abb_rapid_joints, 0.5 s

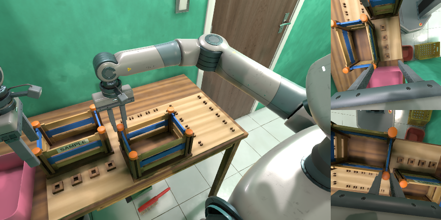R joints 101 -8 -93 73 -78 89 86, 573 179 164, 0 0 -100, 9 100 0, 28. L joints 113 65 -97 100 102 -102 -59, 552 449 239, 0 0 -100, -100 9 0, 90. Torso joints 626. Camera 61 303 713, 62 -40 -68, -54 -84 1
T_ROB_R: MoveAbsJ [101.3,-7.6,-92.7,73.3,-78.3,89.1,85.8], vmax, fine, tool0;
T_ROB_R: g_MoveTo 27.6;
T_ROB_L: MoveAbsJ [113.2,64.9,-96.6,100.2,102.2,-102.4,-59.1], vmax, fine, tool0;
T_ROB_L: g_MoveTo 90.2;
Set_torso [625.9];

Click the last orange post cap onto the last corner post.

T_ROB_R: MoveAbsJ [100.7,-7.7,-93.2,73.1,-78.7,88.6,85.7], vmax, fine, tool0;
T_ROB_R: g_MoveTo 42.7;
T_ROB_L: MoveAbsJ [113.1,64.7,-96.6,99.7,102.2,-102.4,-59.4], vmax, fine, tool0;
Set_torso [624.8];
